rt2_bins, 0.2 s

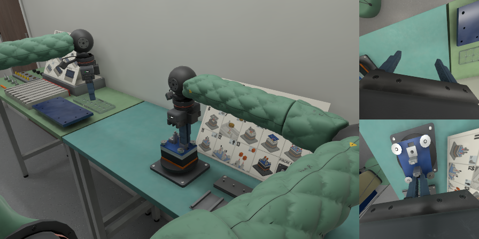R 727 6 984, 0 0 -100, 97 -26 0, 7. L 784 459 1064, 0 0 -100, 71 71 0, 88. Camera 6 -388 1487, 77 44 -46, 47 -88 -5

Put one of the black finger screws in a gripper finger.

0 128 128 128 127 127 128 255 128 128 128 128 128 128 51
